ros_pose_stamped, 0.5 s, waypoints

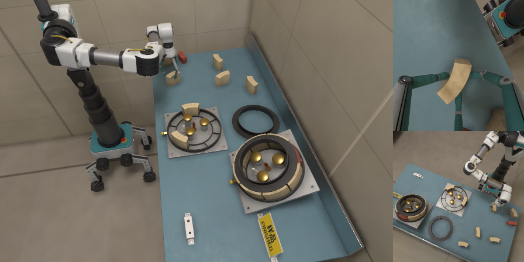R 508 27 59, 1 0 -100, -44 90 0, 45, tips 0 -29 199, 25 14 199, -25 14 199. Base. Camera 465 -1252 1086, 8 62 -78, 98 -18 -4
pose: {position: {x: 0.5076, y: 0.0271, z: 0.0594}, orientation: {x: -0.229, y: 0.974, z: 0.000, w: 0.003}}
gripper: {position: 0.0446}
thumb: {thumb_x: 0.0000, thumb_y: -0.0290, thumb_z: 0.1991}
index: {index_x: 0.0247, index_y: 0.0141, index_z: 0.1992}
middle: {middle_x: -0.0247, middle_y: 0.0145, middle_z: 0.1993}
base: {forward: 0.0000, left: 0.0000, turn_left: 0.000}

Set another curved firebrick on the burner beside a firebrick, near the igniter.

pose: {position: {x: 0.5077, y: 0.0270, z: 0.0600}, orientation: {x: -0.233, y: 0.973, z: 0.003, w: 0.000}}
gripper: {position: 0.0206}
thumb: {thumb_x: 0.0000, thumb_y: -0.0030, thumb_z: 0.1909}
index: {index_x: -0.0050, index_y: -0.0037, index_z: 0.1884}
middle: {middle_x: 0.0055, middle_y: -0.0039, middle_z: 0.1885}
base: {forward: -0.0001, left: 0.0001, turn_left: 0.000}
